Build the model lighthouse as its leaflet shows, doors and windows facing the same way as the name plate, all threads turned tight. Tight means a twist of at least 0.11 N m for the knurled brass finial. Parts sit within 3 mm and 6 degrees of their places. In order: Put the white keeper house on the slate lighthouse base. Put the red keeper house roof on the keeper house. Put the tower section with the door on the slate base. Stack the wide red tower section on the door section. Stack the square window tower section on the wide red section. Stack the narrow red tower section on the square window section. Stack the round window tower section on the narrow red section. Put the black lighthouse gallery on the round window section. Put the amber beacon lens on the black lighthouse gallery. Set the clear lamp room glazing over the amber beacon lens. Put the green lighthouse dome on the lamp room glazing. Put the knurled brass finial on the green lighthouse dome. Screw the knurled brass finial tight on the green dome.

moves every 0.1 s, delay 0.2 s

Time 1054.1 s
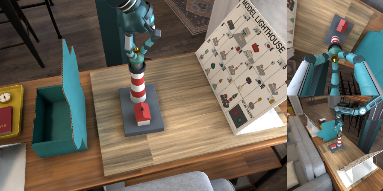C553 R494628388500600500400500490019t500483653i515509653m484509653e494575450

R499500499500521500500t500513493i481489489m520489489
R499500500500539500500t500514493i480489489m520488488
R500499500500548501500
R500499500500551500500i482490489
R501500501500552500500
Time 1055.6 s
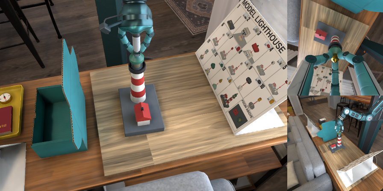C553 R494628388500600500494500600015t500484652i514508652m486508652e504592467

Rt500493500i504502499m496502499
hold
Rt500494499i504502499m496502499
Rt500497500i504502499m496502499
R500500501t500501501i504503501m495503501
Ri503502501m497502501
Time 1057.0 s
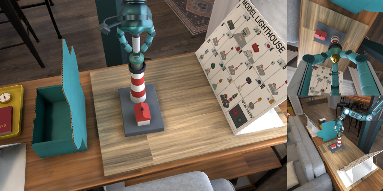C553 R494628388500600500495500600030t500478652i521512653m479512653e504592467

R500466502t500484500i513507500m487507500
R500461504t500487500i512507500m489507500
R500458509
R500460515
R500470522
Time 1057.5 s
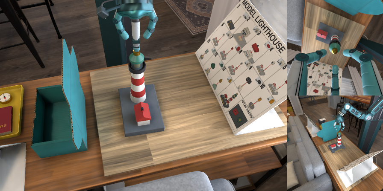C553 R494615389499600500495500600056t500463653i531518653m469518653e504589463

R500481526
R500491525
R500497520
R500500512
hold
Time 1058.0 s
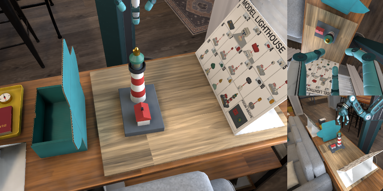C553 R494601400499600499495501600064t500460653i535520653m466520653e503589464

hold
hold
R500500496500496500500t500503500i497498500m503498500
R500500492500492500500t500509500i492495500m508496500
R500501488500489499500t500512500i489494500m511494500
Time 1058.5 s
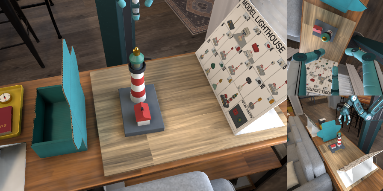C553 R494601403500600500495500600064t500460653i535520653m466520653e503590465

R500502487500486499500t500512500i489494500m511494500
R500503486500484500500t500504499i495497498m505497498
R500504486500483500500t500513495i483490492m517490492
R500507488500483500500t500503500i497498500m503498500
R500508489499483500500t500508498i490494497m510494497
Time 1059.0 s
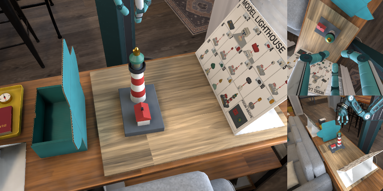C553 R494602397500600500473500596037t500473652i524514653m477513652e501587462

R500510490499483500500t500496503i505503504m494503504
R500512491500483499500t500497501
R500515493500482499500
R500518494499482500500
R500523495499484500500
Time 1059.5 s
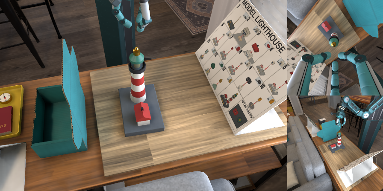C553 R494607390500600501443499582026t500477652i518510652m482510652e498584459

R500526496500485500500
R500528497500488500500
R500529499500491500500
R500526500500494500500
R500520500
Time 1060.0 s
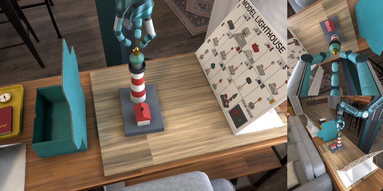C553 R494619388500600500422500562031t500476652i520512653m479512653e497584458

R500511500
hold
hold
hold
Rt500504501i495497500m504497500
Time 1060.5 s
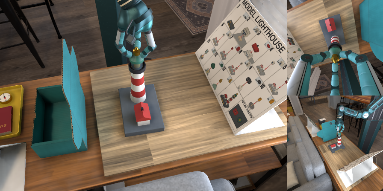C553 R494628388500600500419500558031t500476652i520512653m479512653e497585460

hold
Rt500504500m505497500
Rt500506500i495497500m505497500
R500499500500501500500t500506500i495497500m505497500
R500499500500504500500t500505500i499499500m500500499
R500500500500519500500t500504498i494496497m507496497
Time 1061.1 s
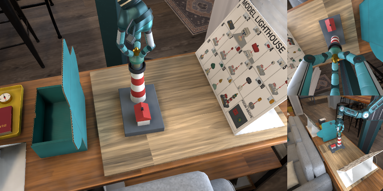C553 R494628388500600500419500558020t500481653i516509653m484509653e497585460

R500501500500535500500t500512493i484491490m517490490
R500500500500544500500t500519489i475486483m526485483
R500500501500544500500t500521488i473484480m527484481
R501499501499531500500i474485482
R502499501499517501500t500519489
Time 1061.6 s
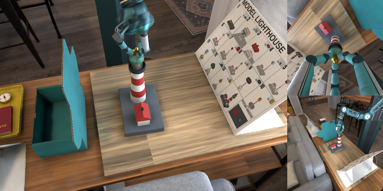C553 R494628387500600501452499588015t500485652i513508652m485509653e500589464

R502499501500508501500
R502499501500504500500i475486482
hold
hold
hold
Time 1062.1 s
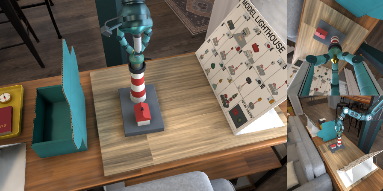C553 R494628387500600500482500598014t500486652i513507652m485509653e503591467

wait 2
Ri475487483
Ri475487483
Rt500504497i489494493m513492492
Rt500491499i506503499m495503499
Rt500493498
R502499499t500493498i506503499m494503499
Rt500497500i506504499m494503501
Rt500500502i505503501m498501501
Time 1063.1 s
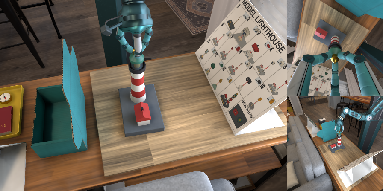C553 R494628388500600500483500599020t500481651i515509651m484509652e503591467

Ri502501501m500500501
Rt500502502i500500502
hold
hold
hold
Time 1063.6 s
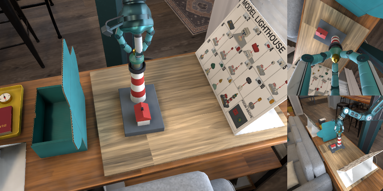C553 R494628387500600500483500599031t500478652i521512652m479512652e503591467

hold
R500489500t500493500i503502500m496502500
R500476501t500488500i508505500m491505500
R500466502t500483500i513507500m487507500
R500461504t500487500i511507500m489506500
R500458509m493504500
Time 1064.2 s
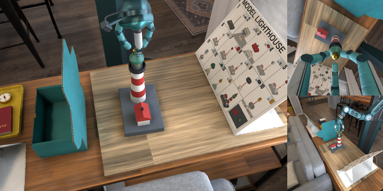C553 R494623388500600500483500599038t500473653i523514652m476514652e503590465

R500461515
R500470522
R500481526
R500491525
R500497520
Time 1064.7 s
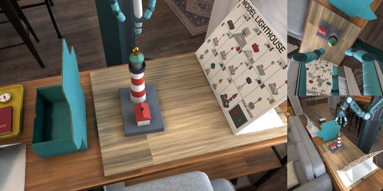C553 R494604393500600499483501599063t500460653i534520652m466520652e502588462

R500500512
R500500504
hold
hold
hold
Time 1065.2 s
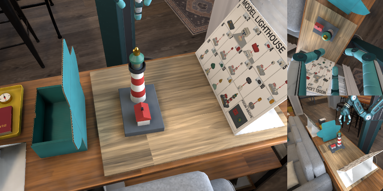C553 R494601403500600499483501599063t500460653i535520652m466520652e501590465

hold
hold
hold
hold
hold
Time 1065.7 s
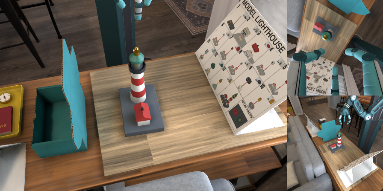C553 R494601403500600500483500599063t500460653i535520652m466520652e501590465

hold
hold
hold
hold
hold
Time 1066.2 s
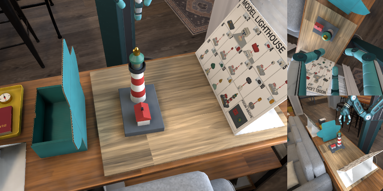C553 R494601403500600500483500599063t500460653i535520652m466520652e501590465

done
